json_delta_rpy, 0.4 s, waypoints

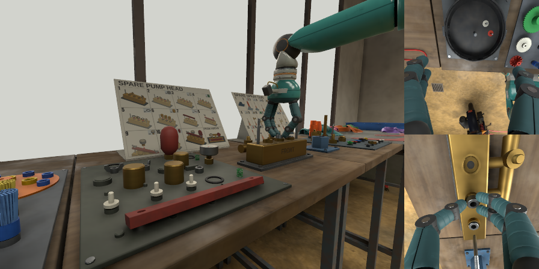R 453 -532 80, 4 0 -100, 100 0 4, 14, tips 0 -16 145, 12 15 147, -12 15 146. L 401 484 192, 0 0 -100, 0 -100 0, 126, tips 0 75 145, 12 -74 147, -12 -74 147. Base. Head -34 6. Camera 162 -52 125, 82 -56 -10, -57 -82 0

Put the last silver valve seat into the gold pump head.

{"right": {"position": {"x": 0.0, "y": 0.0, "z": 0.1}, "grip": 0.15, "thumb": {"thumb_x": 0.0, "thumb_y": -2.3, "thumb_z": 0.1}, "index": {"index_x": 0.0, "index_y": 3.1, "index_z": 0.1}, "middle": {"middle_x": 0.0, "middle_y": 3.0, "middle_z": 0.0}}, "left": {"position": {"x": 0.2, "y": -0.3, "z": 0.2}}, "base": {"forward": 0.0, "left": -0.1, "turn_left": 0.0}}
